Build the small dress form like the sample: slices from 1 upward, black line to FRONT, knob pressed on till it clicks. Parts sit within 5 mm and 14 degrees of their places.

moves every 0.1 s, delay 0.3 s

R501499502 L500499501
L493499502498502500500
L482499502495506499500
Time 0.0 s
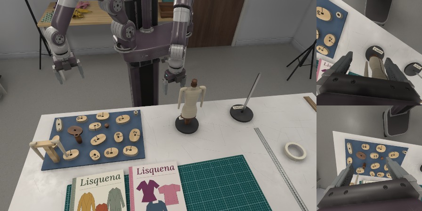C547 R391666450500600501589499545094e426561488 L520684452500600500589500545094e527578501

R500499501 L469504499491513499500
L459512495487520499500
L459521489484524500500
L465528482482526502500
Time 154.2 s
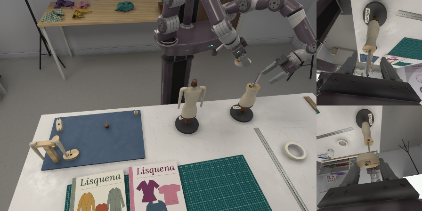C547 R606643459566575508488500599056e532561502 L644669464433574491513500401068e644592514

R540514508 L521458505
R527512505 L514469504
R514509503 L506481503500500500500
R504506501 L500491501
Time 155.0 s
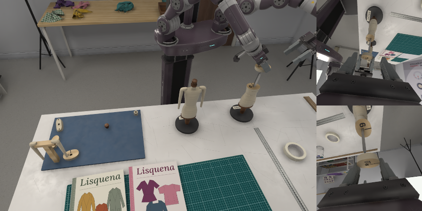C547 R633654464566574508488500599056e551572498 L660641466434574492514501401068e649590519

hold
R497501500500499500500
R496504499 L498499501
R496506499
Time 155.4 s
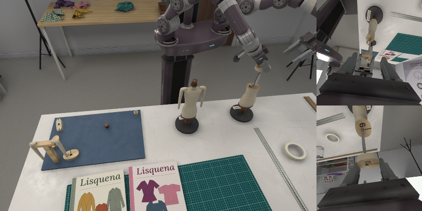C547 R633654464566574508488500599056e551572498 L660641466434574492513501401068e649590519

R497508500
R498509501
R499510501
R499513501
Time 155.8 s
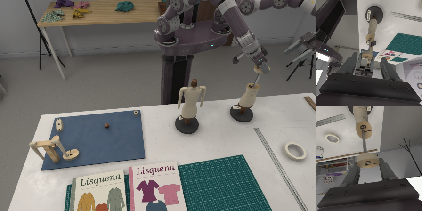C547 R633656463566574509487500599056e551573497 L660641466434574492513501401068e649590519

R498519500
R498529500
R499538500
R499541501
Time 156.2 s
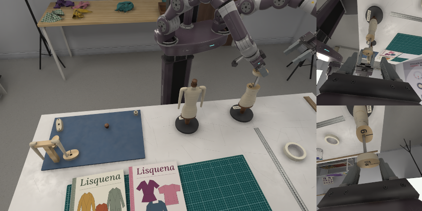C547 R633662463566575509487500599056e553575496 L660641466434574492513501401068e650590519

R499537501
R499526501
R499515501
hold
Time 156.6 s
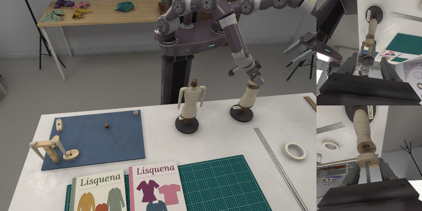C547 R632677463566574509487500599056e557583492 L660642466434574492513501401068e650590519

R499501501
hold
hold
R499500501500499500514
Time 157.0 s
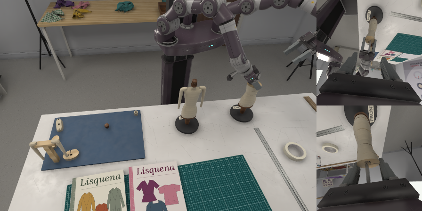C547 R632683463566574509487500599056e559588490 L660641466434574492513501401068e650590519

hold
hold
hold
R493495500
R484489499
